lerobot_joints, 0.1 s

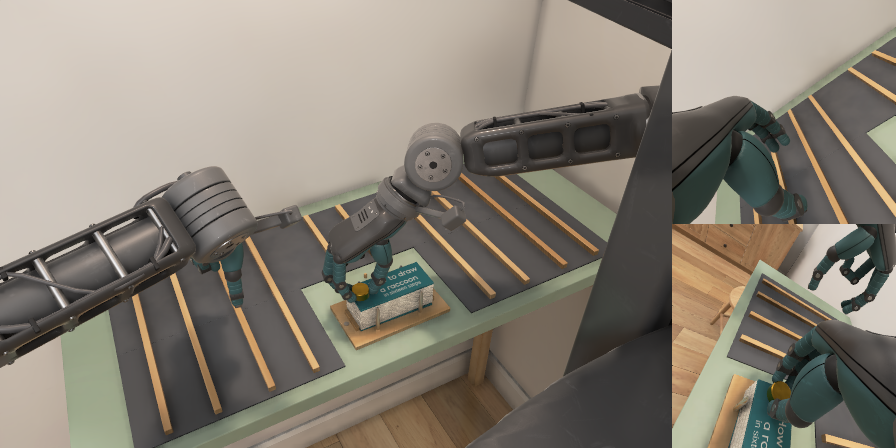R joints 89 30 -101 94 104 -44 -27, 508 22 891, 1 0 -100, 10 99 0, 18, tips 16 29 124, 24 62 125, 6 62 125, -10 43 56. L joints 88 56 -93 120 49 -76 77, 536 198 947, 2 0 -100, -99 -12 -2, 61, tips 15 -9 124, 24 -85 125, 6 -85 125, -10 -40 66. Torso joints 377. Base. Camera -22 193 1469, 75 -20 -63, -31 -95 -6
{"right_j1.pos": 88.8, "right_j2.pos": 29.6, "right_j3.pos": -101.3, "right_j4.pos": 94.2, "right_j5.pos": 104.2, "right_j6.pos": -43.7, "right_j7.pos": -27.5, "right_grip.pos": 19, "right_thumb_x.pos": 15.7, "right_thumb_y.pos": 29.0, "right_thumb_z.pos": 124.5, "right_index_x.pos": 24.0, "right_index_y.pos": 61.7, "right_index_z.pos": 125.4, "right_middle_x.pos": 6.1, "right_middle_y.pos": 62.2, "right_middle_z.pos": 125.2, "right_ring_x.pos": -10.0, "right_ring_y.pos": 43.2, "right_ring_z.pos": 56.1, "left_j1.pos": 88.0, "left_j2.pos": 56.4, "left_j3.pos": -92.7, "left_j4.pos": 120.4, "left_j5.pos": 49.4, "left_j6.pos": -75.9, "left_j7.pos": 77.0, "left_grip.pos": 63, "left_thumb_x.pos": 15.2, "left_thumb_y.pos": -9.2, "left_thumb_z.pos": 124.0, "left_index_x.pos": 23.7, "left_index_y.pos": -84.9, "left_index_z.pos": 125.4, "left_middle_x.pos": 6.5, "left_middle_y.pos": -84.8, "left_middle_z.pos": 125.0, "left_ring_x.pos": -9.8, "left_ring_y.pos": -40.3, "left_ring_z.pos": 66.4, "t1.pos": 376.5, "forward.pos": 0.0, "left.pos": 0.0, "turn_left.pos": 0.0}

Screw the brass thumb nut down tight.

{"right_j1.pos": 88.4, "right_j2.pos": 29.2, "right_j3.pos": -100.6, "right_j4.pos": 93.5, "right_j5.pos": 105.2, "right_j6.pos": -44.7, "right_j7.pos": -29.8, "right_grip.pos": 4, "right_thumb_x.pos": 17.7, "right_thumb_y.pos": 34.0, "right_thumb_z.pos": 123.0, "right_index_x.pos": 23.5, "right_index_y.pos": 59.2, "right_index_z.pos": 124.4, "right_middle_x.pos": 6.1, "right_middle_y.pos": 60.7, "right_middle_z.pos": 124.2, "right_ring_x.pos": -9.9, "right_ring_y.pos": 42.4, "right_ring_z.pos": 56.7, "left_j1.pos": 88.0, "left_j2.pos": 56.5, "left_j3.pos": -92.7, "left_j4.pos": 120.4, "left_j5.pos": 49.4, "left_j6.pos": -75.9, "left_j7.pos": 76.9, "left_grip.pos": 63, "left_thumb_x.pos": 15.3, "left_thumb_y.pos": -8.9, "left_thumb_z.pos": 124.0, "left_index_x.pos": 23.7, "left_index_y.pos": -84.4, "left_index_z.pos": 124.7, "left_middle_x.pos": 6.5, "left_middle_y.pos": -84.6, "left_middle_z.pos": 124.9, "left_ring_x.pos": -9.8, "left_ring_y.pos": -40.3, "left_ring_z.pos": 66.5, "t1.pos": 376.6, "forward.pos": 0.0, "left.pos": 0.1, "turn_left.pos": 0.0}
